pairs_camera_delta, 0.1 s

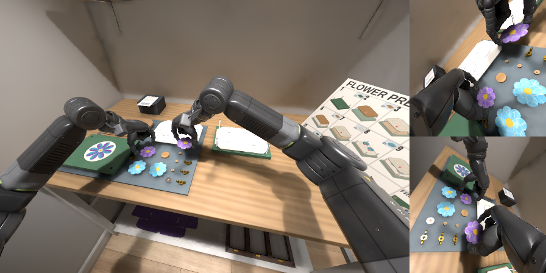R -69 18 488, -1 76 66, -84 -36 40, 38, tips 15 10 124, 15 81 125, 6 45 65, -10 41 58, -22 41 52. L -236 35 540, 0 75 66, -53 56 -64, 43, tips 15 -7 124, 15 -87 125, 6 -43 74, -10 -40 66, -21 -39 60. Base. Head 0 30. Camera 433, 0 -76 -65

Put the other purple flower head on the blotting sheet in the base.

R: position x=+0 y=+0 z=+0 grip=-15 thumb thumb_x=+0 thumb_y=+7 thumb_z=-1 index index_x=+1 index_y=-7 index_z=+0 middle middle_x=+0 middle_y=+0 middle_z=+0 ring ring_x=+0 ring_y=+0 ring_z=+0 little little_x=+1 little_y=-1 little_z=+1 | L: position x=+0 y=+2 z=+2 rotation rx=+0.0 ry=+0.2 rz=+0.1 grip=+1 thumb thumb_x=+0 thumb_y=+0 thumb_z=+0 index index_x=+0 index_y=+1 index_z=+0 middle middle_x=+0 middle_y=+0 middle_z=+0 ring ring_x=+0 ring_y=+0 ring_z=+0 little little_x=+1 little_y=+0 little_z=-1 | base forward=+0 left=+0 turn_left=+0.0
